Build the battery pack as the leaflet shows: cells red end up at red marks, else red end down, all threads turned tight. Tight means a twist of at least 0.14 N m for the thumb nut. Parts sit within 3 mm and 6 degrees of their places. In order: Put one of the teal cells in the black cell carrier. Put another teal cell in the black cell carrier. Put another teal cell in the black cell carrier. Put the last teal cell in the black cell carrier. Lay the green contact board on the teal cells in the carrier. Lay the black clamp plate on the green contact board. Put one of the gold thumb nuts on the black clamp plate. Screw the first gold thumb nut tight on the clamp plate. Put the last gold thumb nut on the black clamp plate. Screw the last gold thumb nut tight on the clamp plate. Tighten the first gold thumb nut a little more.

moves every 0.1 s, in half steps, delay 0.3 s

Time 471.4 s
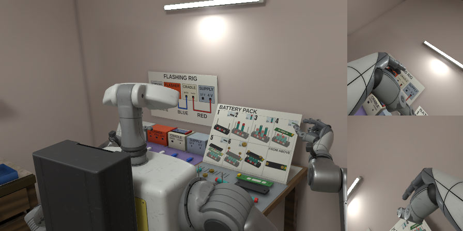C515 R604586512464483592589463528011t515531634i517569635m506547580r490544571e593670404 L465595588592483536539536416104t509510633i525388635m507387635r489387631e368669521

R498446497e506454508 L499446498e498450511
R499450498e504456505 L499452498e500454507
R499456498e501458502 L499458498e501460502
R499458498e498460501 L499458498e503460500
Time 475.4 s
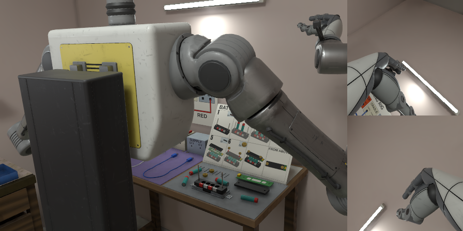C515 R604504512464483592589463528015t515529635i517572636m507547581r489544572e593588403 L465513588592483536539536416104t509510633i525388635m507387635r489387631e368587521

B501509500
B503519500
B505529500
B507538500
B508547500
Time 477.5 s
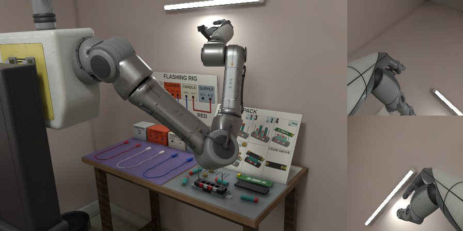C515 R536503578464483592589463527015t515529634i517572636m507547581r489544572e525588468 L397513653592483535539536415104t509510633i525388635m507387635r489387631e301587586

hold
hold
hold
hold
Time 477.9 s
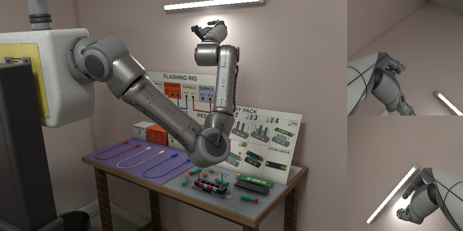C515 R532503581464483592589463527015t515529634i517572636m507547581r489544572e521588471 L393513656592483535539536415104t509510633i525388635m507387635r489387631e297587590

hold
hold
hold
hold
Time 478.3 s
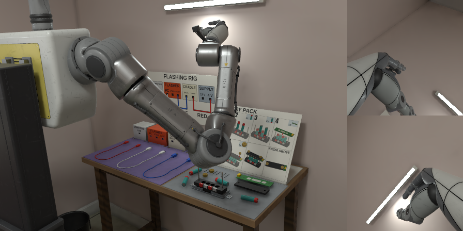C515 R533503581464483592589463527015t515529634i517572636m507547581r489544572e521588472 L394513656592483535539536416104t509510633i525388635m507387635r489387631e297587590

hold
R496498498
R487498502502494506500
R470498507506480518500e503498500
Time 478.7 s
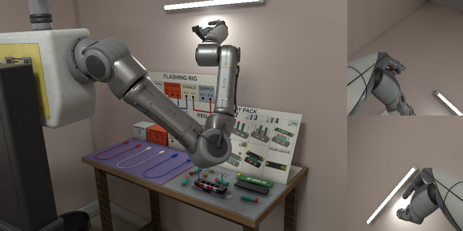C515 R533503580464483592589463527015t515529634i517572636m507547581r489544572e521588472 L394513656592483535539536416104t509510633i525388635m507387635r489387631e297587590

R449500512510464535500e505494496
R433502514513450552500e505494496
R425504516515438571500e505494496
R427508516514428589500e506492495
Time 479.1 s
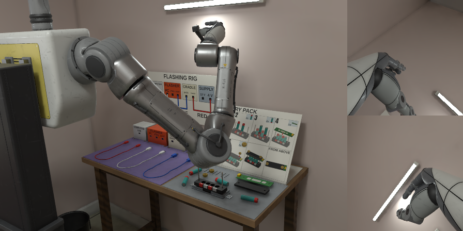C515 R529503582458477588589470535015t515529634i517572636m507547581r489544572e521588472 L394513656592483535539536416104t509510633i525388635m507387635r489387631e297587590

R443518517508424608500e508492494
R465534523502424628500e510490493
R490558534493428642500e508490494
R510594547484434653500e505494494
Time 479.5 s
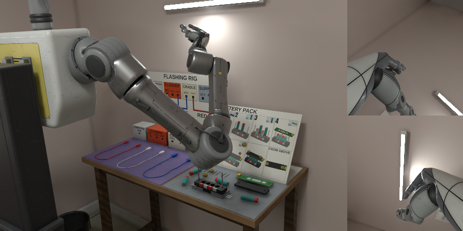C515 R513503584446440560568511572015t515529634i517572636m507547581r489544572e522587472 L394513656592483535539536416104t509510633i525388635m507387635r489387631e297587590

R523636558476446659500e502496493
R527680560465462662500e503494490
R519716550457478658500e506490488
R507742530452492647500e509486486
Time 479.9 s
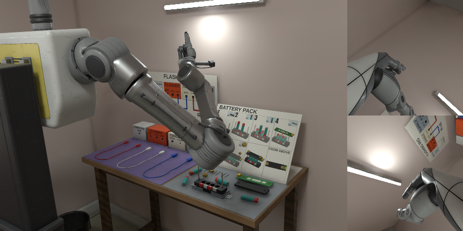C515 R515518593504413550487549586015t515529634i517572636m507547581r489544572e523586470 L394513656592483535539536416104t509510633i525388635m507387635r489387631e297587590

R492750503448506632500e512484486
R478738477448514615500e512484489
R469712458451520596500e514484492
R468676449456522575500e512486496
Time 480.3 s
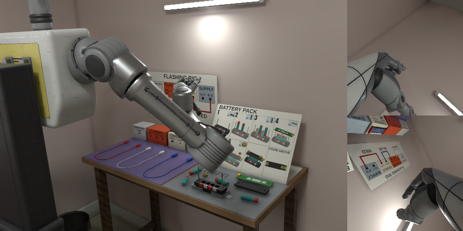C515 R521567603565477572431522569015t515529634i517572636m507547581r489544572e522586467 L394513656592483535539536416104t509510633i525388635m507387635r489387631e297587590

R472630451463518554500e510488500
R480582463473514535500e508490501
R487538479486508518500e508492504
hold
